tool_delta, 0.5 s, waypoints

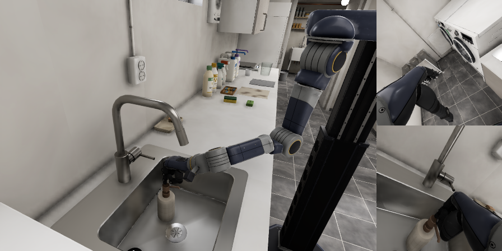R -58 529 574, -34 94 7, -77 -32 55, 0, tips 21 44 81, 17 48 125, 6 44 75, -10 40 66, -23 39 60. L 485 133 251, 0 100 0, 38 0 93, 96, tips 15 12 123, 21 -106 124, 4 -106 125, -13 -107 122, -28 -104 102. Camera 705, 2 46 89, 100 -4 0

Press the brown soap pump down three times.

R497491522500500500500t500500500i500500500m500500500r500500500l500500500 L499500500500500500500
